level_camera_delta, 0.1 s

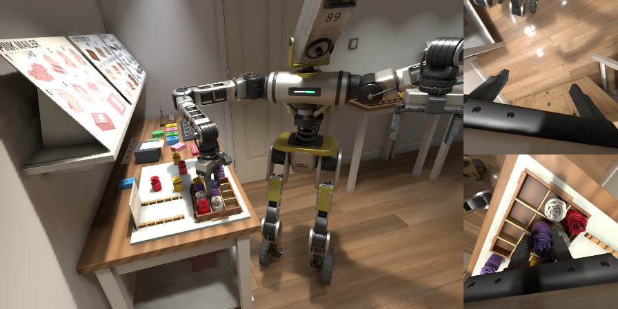R -99 501 725, 0 100 0, -52 0 -86, 36. L 480 294 597, 0 100 0, 92 0 -38, 110. Base. Camera 597, -3 46 89, 100 7 0

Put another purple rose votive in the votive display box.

R500504500500500500498 L500500500
